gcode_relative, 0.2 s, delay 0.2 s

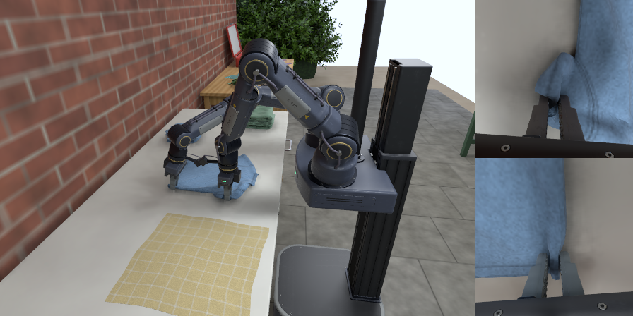R 646 118 815, 24 -5 -97, 4 100 -4, 14. L 420 163 815, 6 -8 -100, -6 -100 7, 12. Base. Camera 212 1088 1457, 16 -88 -46, -99 -17 -3

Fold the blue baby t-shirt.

T1 G91 G1 X-0.4 Y-0.3 Z1.0 A0.0 B0.4 C0.0 S4.5
T2 G91 G1 X0.2 Y-0.9 Z-0.6 A-0.3 B-0.1 C0.0 S2.3
